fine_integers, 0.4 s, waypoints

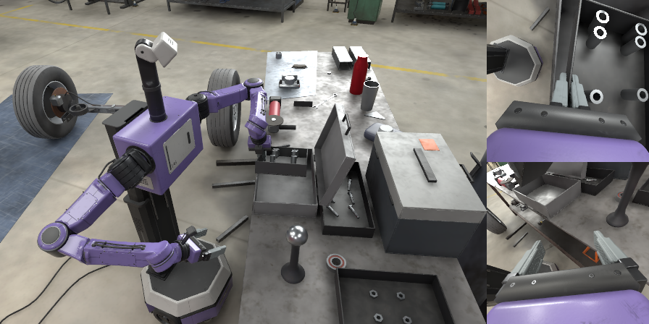R 398 -259 983, 36 82 -44, 92 -40 -1, 94. L 391 227 997, 2 26 -97, 96 26 9, 9. Camera 829 -882 1933, -34 70 -63, 91 41 -3
39842,-25872,98335,-18990,-12327,-11720,9400,39106,22682,99715,-18044,-23758,-3352,916

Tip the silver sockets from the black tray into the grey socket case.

39771,-25850,98372,-18993,-12333,-11727,9400,39133,23187,101287,-19334,-25540,-834,0
